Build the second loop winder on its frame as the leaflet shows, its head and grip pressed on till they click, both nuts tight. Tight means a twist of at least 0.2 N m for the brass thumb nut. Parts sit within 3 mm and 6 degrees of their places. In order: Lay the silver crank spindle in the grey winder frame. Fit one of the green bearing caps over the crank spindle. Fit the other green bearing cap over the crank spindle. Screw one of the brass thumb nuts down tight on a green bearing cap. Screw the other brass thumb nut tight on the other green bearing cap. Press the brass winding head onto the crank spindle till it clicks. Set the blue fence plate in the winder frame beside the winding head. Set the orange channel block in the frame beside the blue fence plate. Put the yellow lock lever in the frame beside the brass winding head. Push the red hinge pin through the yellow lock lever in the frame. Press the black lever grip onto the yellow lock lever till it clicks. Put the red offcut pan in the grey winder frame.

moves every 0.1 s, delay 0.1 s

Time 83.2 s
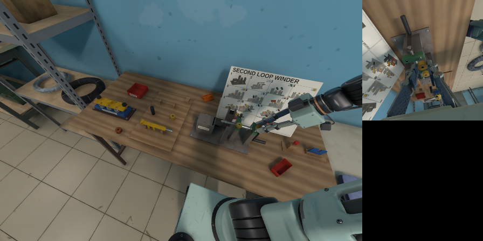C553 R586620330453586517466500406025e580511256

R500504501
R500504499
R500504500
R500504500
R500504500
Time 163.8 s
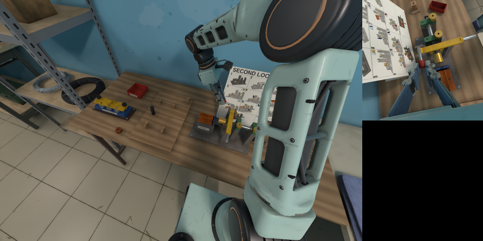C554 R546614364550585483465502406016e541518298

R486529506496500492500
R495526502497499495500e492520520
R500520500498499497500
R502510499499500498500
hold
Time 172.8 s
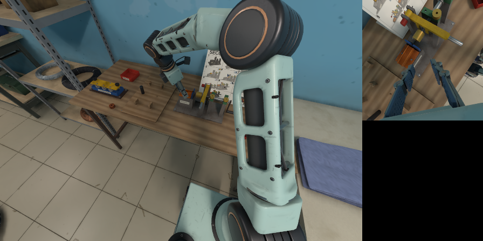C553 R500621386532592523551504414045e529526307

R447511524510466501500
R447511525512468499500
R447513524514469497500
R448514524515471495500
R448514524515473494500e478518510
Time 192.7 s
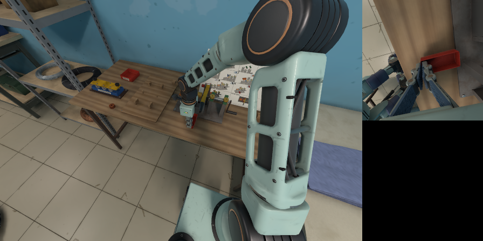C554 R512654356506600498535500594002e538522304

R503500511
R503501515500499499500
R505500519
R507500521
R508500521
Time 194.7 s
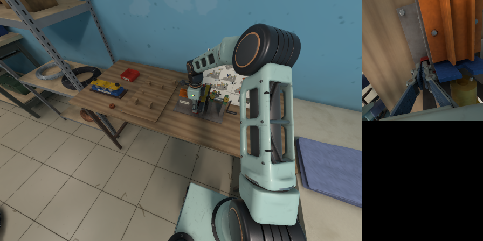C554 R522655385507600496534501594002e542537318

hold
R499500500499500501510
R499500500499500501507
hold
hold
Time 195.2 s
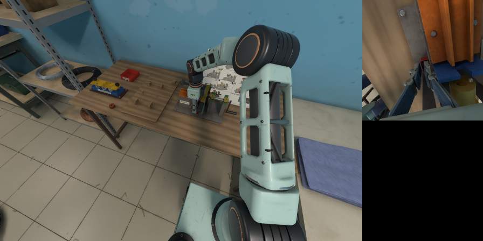C554 R521655385506600495534502594013e542538319

R500497500
R501491500
R500486497
R497484492
R493484484
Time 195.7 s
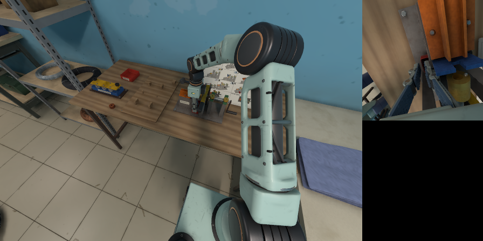C554 R522651384506600495534502594013e542536317

R488483474
R484481467500500500540
R482478466500500499540
R482475469500500500540
R481472471499500500540
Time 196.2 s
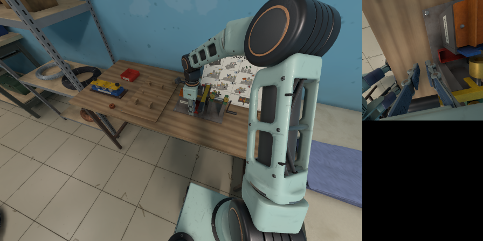C553 R515641370507600496534501594024e540524306

R480470473499500500533
R479469476
R479468478
R479467480
R478468483
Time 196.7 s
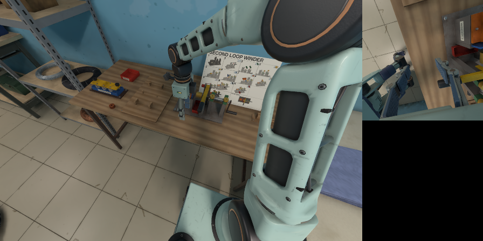C553 R504625356507600497533501594070e537513291

R479472489
R480481496
R482493505
R488509513
R495523520
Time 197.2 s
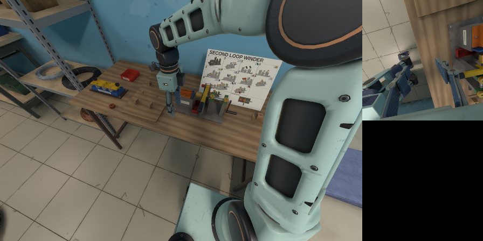C553 R492612352507600496533501594070e534511287

R500531521
R503531519
R504526515
R504519511
R502511506
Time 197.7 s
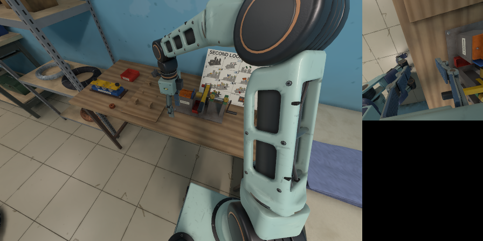C554 R492627362507600495533502594070e532519300

R500504502
R500501500
hold
hold
hold
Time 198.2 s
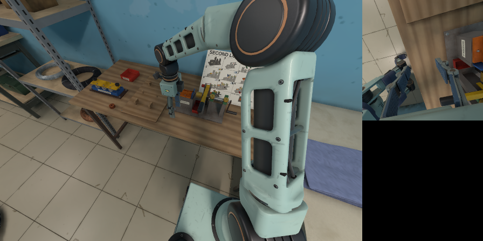C553 R493630363507600496533502594070e532521301

hold
hold
hold
hold
hold
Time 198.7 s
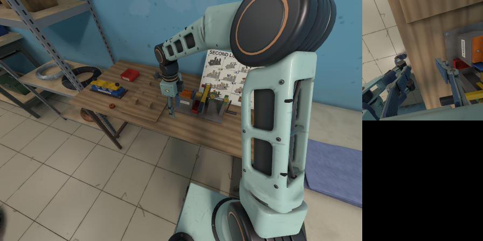C553 R493630363507600496533502594070e532520301

done
